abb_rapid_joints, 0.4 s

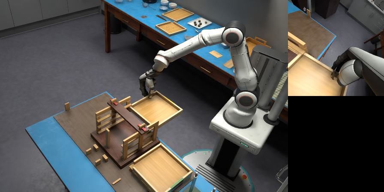R joints 75 21 112 -20 34 27, 217 -528 130, 11 29 -95, -16 -94 -31, 7, tips 22 52 176, 33 80 177, 10 80 177, -14 58 83, -29 54 77. Torso joints 580. Base. Camera 1330 203 1255, -63 -43 -65, -61 79 7
MoveAbsJ [74.7,20.7,111.8,-20.2,34.2,26.8], vmax, fine, tool0;
g_MoveTo 6.7;
Set_thumb [22.1,52.1,175.5];
Set_index [32.5,79.8,177.2];
Set_middle [9.7,80.4,176.8];
Set_ring [-13.7,57.8,83.4];
Set_little [-29.0,53.8,77.0];
Set_torso [580.1];
Set_base [0.0,0.0,0.0];

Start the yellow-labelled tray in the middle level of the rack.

MoveAbsJ [70.8,22.4,109.6,-23.1,35.8,33.1], vmax, fine, tool0;
g_MoveTo 0.0;
Set_thumb [25.5,84.8,160.7];
Set_index [30.1,64.1,170.8];
Set_middle [8.0,63.9,168.8];
Set_ring [-13.9,58.1,82.6];
Set_little [-28.3,54.3,76.8];
Set_base [0.0,-0.1,0.0];
